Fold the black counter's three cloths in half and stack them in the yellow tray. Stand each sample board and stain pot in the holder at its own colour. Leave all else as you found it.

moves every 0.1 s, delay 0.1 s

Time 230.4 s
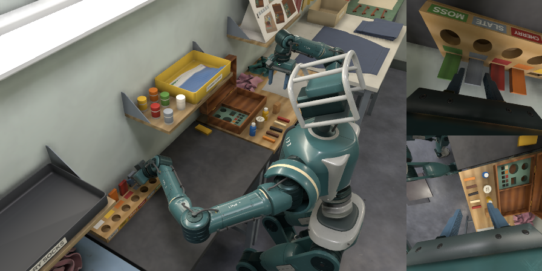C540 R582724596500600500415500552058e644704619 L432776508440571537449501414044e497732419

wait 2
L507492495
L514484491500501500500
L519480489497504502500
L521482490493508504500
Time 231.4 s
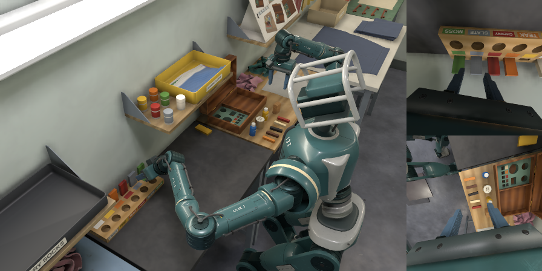C540 R582724596500600500415500552058e644704619 L444766503440571537436485424044e501728411

L515499509489513507500
L516500511489513507500
L517500514489513506500
L517500516489513506500e493495512
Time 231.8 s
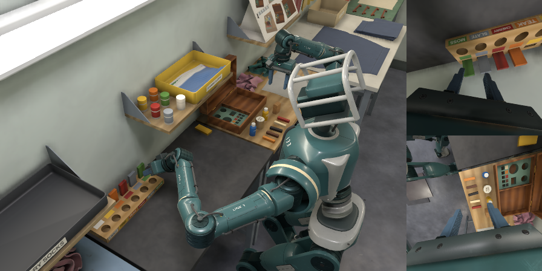C540 R582724596500600500415500552058e644704619 L451766507439571537426466442044e500728412

L518500518490513507500e494493516
L519500519490513507500
L519500521489513507500
L519499523489513507500
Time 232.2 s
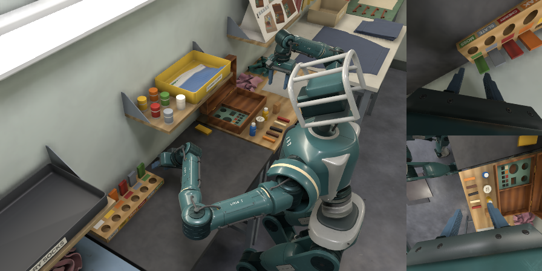C540 R582724596500600500415500552058e645704619 L459766514440571537420451464044e497725418

L520500524489513507500
L520500525489513506500
L520500525489512506500
L520500525489512507500e495490531
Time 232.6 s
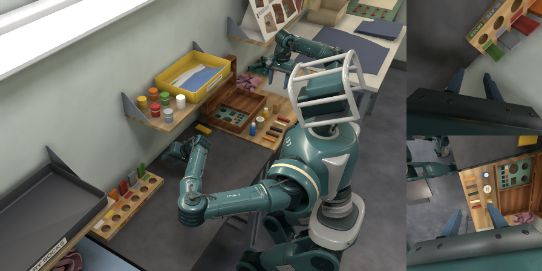C540 R582724596500600500415500552058e645704619 L467766525440571537422439490044e494724429

L519500525489513507500
L518499525489513507500
L518499524489513507500
L518500524489513506503
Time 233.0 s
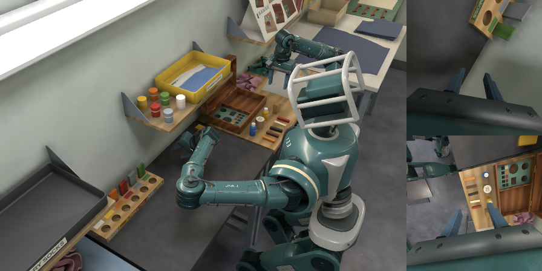C540 R582724596500600500415500552058e644704619 L476766536439571537429431515044e492720442

L517500523490513506500
L517500523490513507500
L517500523489513507500
L517501524489513507500e506489531
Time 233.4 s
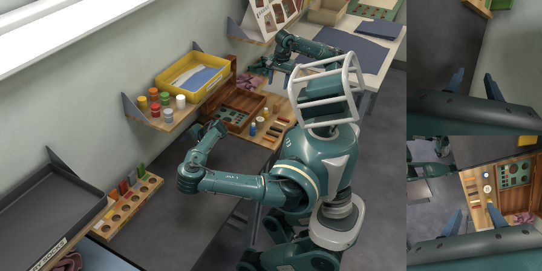C540 R582724596500600500415500552058e644704619 L483766546440571537442429540047e492717455

L518502525489513507500
L519502526489513507500
L519502527489513506500
L519503527490513506500
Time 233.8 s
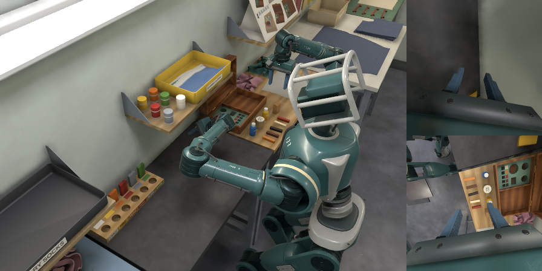C540 R582724596500600500415500552058e644704619 L491766557439571537459433562047e495713469

L519504527490513507500
L518504527489513507500
L518503526489513507500
L518504525489513507500
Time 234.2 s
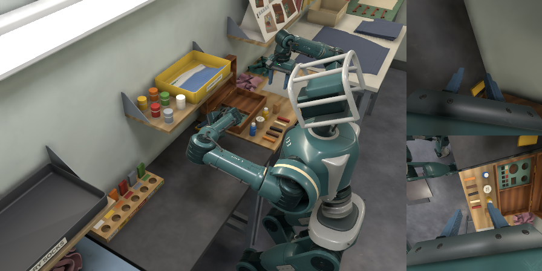C540 R582724596500600500415500552058e644704619 L499768569440571537479442579047e501712482

L517505524490513507500
L515505523490513507500e517497523
L514505521489513507500e517497521
L513505519489513506500e516499519
